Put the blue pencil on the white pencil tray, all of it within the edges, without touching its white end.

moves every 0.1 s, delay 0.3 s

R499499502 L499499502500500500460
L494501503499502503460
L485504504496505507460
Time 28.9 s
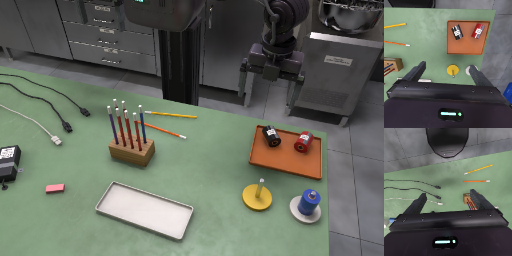C545 R438600453500600500593500464110e401512526 L544618394500600500593500464110e567534466

R500500501 L474508505493508511500
L463512507490512516460
L457514508488514519460
L456514508487513519465
L456514508486512518500
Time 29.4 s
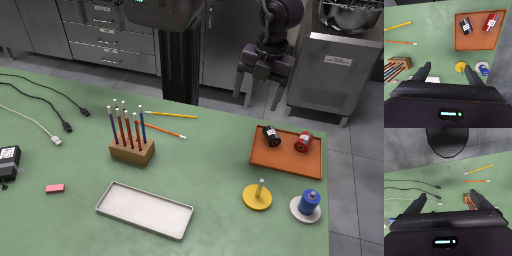C545 R437600453500600500593500464110e401512526 L536621396487599493589509455078e573538469

L456513508485513517500e522545510
L455513508484513517500e514529512
L455513508483511517500e508515511
L456514508482510516500
L458514507481509516500
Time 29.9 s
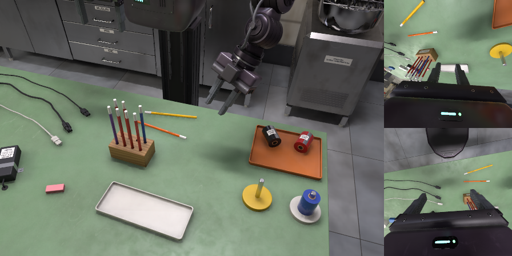C545 R438601453500600500593500464110e401513526 L511629399450584477568521430035e590563475

L459514505480509516500
L460514503479508515500
L465513501482505513500
L474511500486503510500
L486507500491502506500
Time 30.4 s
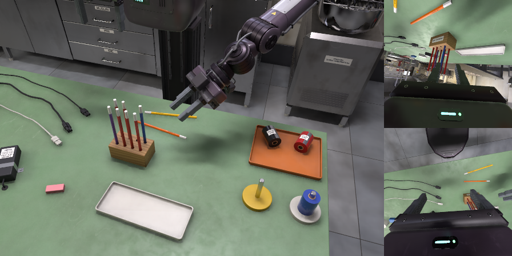C545 R437600453500600500593500464110e401513526 L487637402423553464548510413035e593572476

L495503501
hold
hold
hold
hold
